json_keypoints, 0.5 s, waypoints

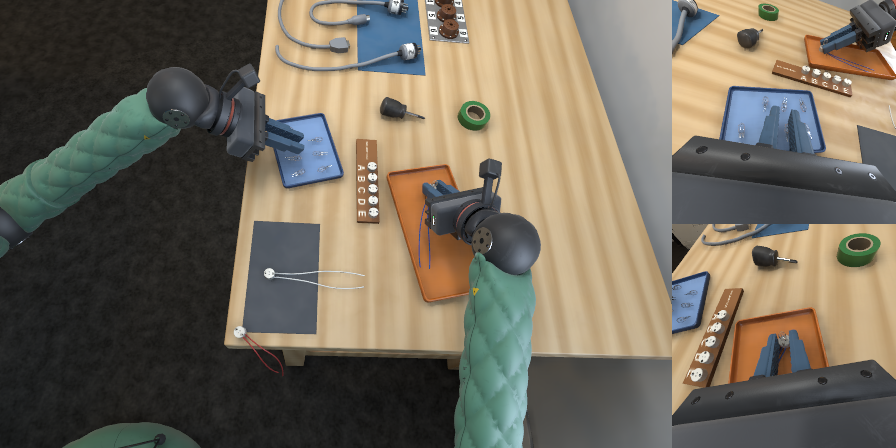R 965 50 20, 34 72 -60, 90 -43 0, 16. L 818 270 42, 68 -51 -53, -60 -80 0, 14. Camera 546 -77 643, 33 27 -90, 75 -65 9
{"right": {"points": [924.3, -36.9, 92.4, 948.8, 57.2, 19.9, 981.0, 42.0, 19.8]}, "left": {"points": [736.3, 330.8, 106.1, 807.5, 256.2, 42.3, 828.1, 283.8, 42.4]}}

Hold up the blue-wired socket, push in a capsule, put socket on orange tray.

{"right": {"points": [923.3, -36.4, 91.9, 955.6, 54.1, 19.4, 974.2, 45.4, 19.6]}, "left": {"points": [736.9, 328.5, 106.9, 808.2, 254.1, 43.1, 828.8, 281.7, 43.2]}}
